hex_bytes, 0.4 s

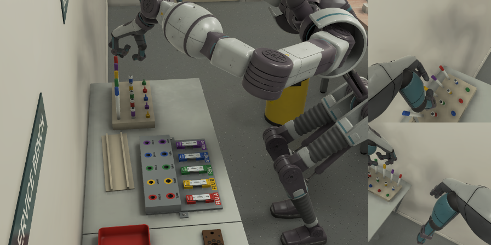R -81 731 1902, 0 100 0, -99 0 -11, 119, tips 21 -14 152, 30 130 154, 6 130 155. L -185 828 1592, -3 100 1, 95 3 -32, 16, tips 24 -33 133, 26 -84 135, 9 -54 93. Camera 1014, 1 57 82, 100 -1 0

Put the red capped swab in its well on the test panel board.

7FF7FF800800800800000800800800800800800800800800A5D4B58A881280CAE1DD8800800800800800800800800800
